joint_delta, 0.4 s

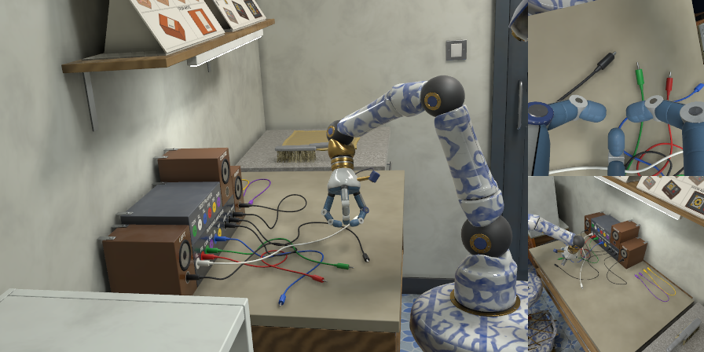R joints 14 12 -11 106 28 86 -78, 398 -27 73, -15 54 -83, 73 63 28, 24, tips 0 -20 133, 17 10 132, -17 10 133. Torso joints 382. Base. Camera 58 1396 687, 35 -89 -30, -94 -34 -8

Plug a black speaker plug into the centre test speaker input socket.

R490474517580454471413501t500500500i499500501m500500500 B500500500
